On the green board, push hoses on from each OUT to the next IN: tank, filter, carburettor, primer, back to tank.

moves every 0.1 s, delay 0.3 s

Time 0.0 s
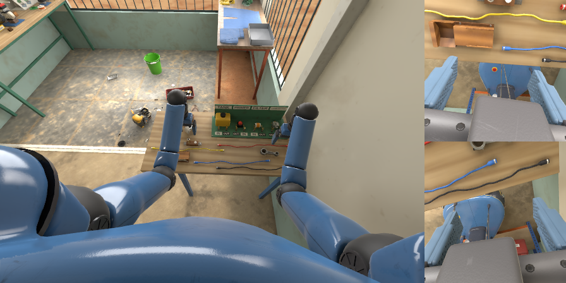C559 R591674350500600500599500484094e568640278 L466674370500600500599500484094e455640295

hold
B502498501
B506493503
B513486507
B519479510
B524474512
R504503503 L504501503 B527471514
B529468516
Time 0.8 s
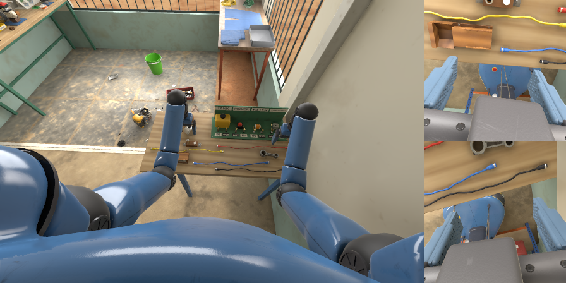C559 R591673351500600500599500484094e570640279 L466674371500600500599500484094e456640296

B530468516
B529469515
B527471514
B523475513
B519480511
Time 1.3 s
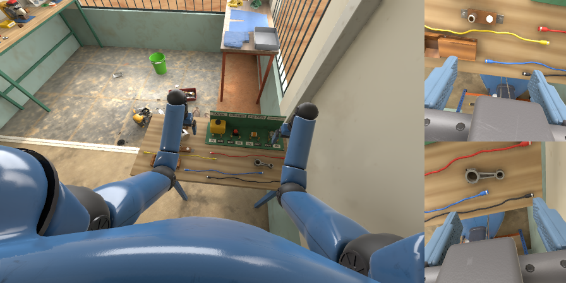C559 R590674350500600500599500484094e566640276 L466674370500600500599500484094e453640294

B513486507
B507492504
hold
hold
hold
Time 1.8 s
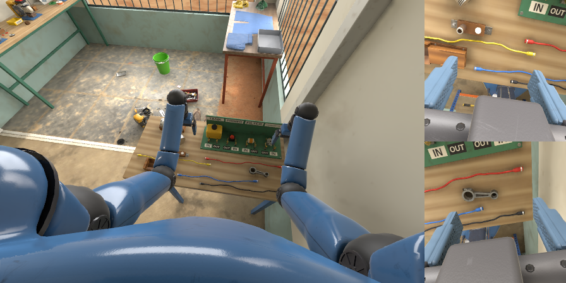C560 R590674350500600500599500484094e566640276 L465674370500600500599500484094e453640294

hold
hold
hold
R501502501 L501502501
R500507499e500508500 L500507499e500508500
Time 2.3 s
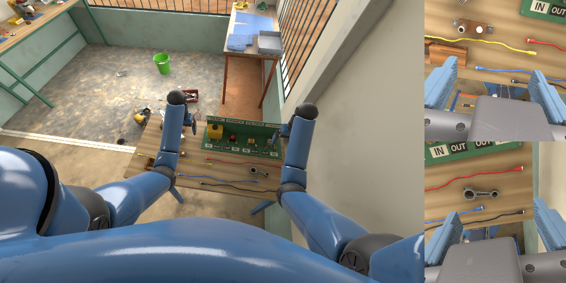C559 R591673351500600500599500484094e569640278 L466674370500600500599500484094e456640296

R499515498e500517500 L499515498e500517500
R499521499e500521500 L499522499e500521500
R499525501e500521499 L499525500e500521499
R500524501e500521499 L500524501e500521499
R501521500e500521500 L501521501e500520500
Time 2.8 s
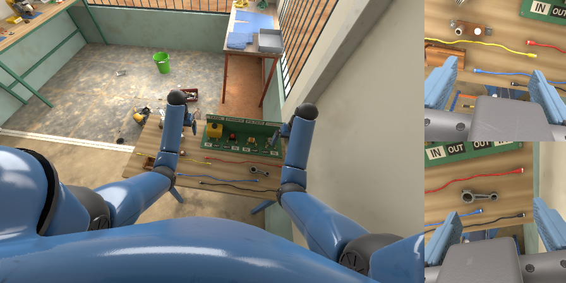C559 R591674350500600500599500484094e568640278 L466674370500600500599500484094e455640295

R501516500e500520501 L501516500e500520501
R500508499e501515502 L500508499e500515502
hold
hold
hold
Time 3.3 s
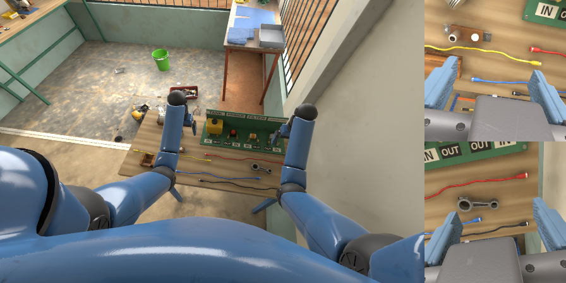C559 R591675350500600500599500484094e568639277 L466675370500600500599500484094e455639295

R500501500
R500501500500500500460 L500501500500500500460
R500501499500499499460 L501501498501501500460
R500502496501496498460 L502502495502503501460
R500505492501493497500 L503505492503507502500
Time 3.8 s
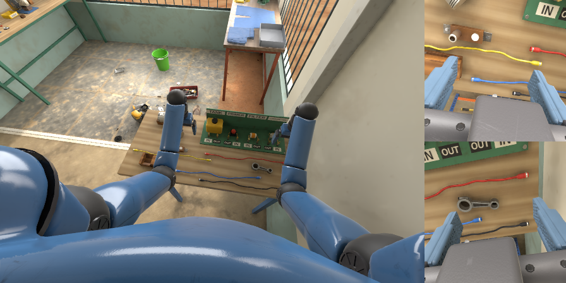C559 R591674351500600500599500484094e568640278 L466674370500600500599500484094e455640295

R501507489500490496460 L505508487503511503460
R502509486499487495460 L507509484502513504460
R502511485498485494468 L508511482501514504472
R501512484496484494500 L508511482500515505500
R501511484494484495500 L508511482498516506500
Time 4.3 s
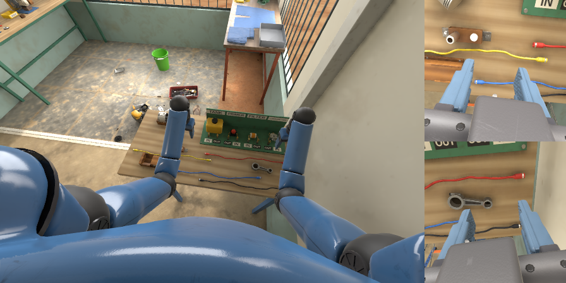C559 R591676347505600501600495497054e567642274 L468677366497600504596504472054e455643290

R502512484492484495500 L508512482497515506500
R502512484492485495500 L508512482497515506500
R502511485492485496500 L509511482497515505500
R502511485491485496500 L509511481496515505500
R502512483491485496500 L508512481496516506500
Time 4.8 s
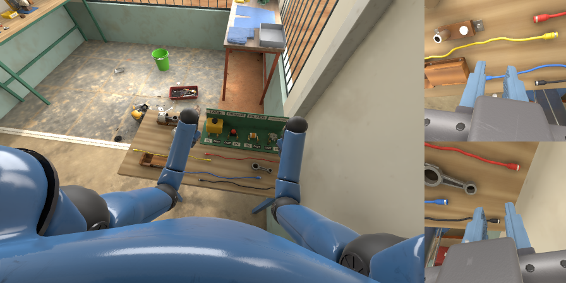C559 R592683338516598493595486529026e563645267 L472683356488599504583513445026e457646280

R502512483492485496500 L508512481496516506500
R501512484493484496500 L509511481495515506500
R501511484494484496500 L509512481495515507500
R502511483494484496500 L509512481495516507500
R502512484494484495500 L508512481495515506500
